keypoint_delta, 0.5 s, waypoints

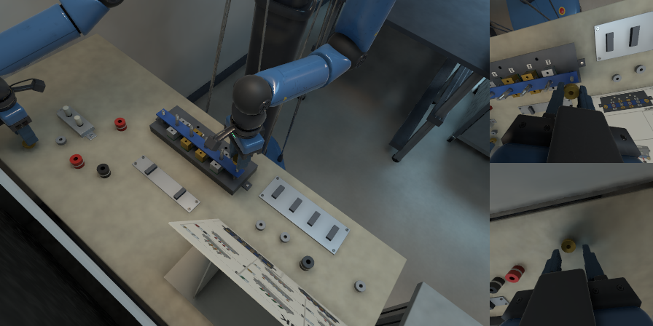R -494 748 520, 0 100 0, -78 0 63, 43. L 71 661 434, 0 100 0, 47 0 -88, 29. Base. Camera 1588, 11 84 53, 99 -13 0

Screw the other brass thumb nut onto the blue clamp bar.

R499521491 L500500500496500508505500492 B500500500
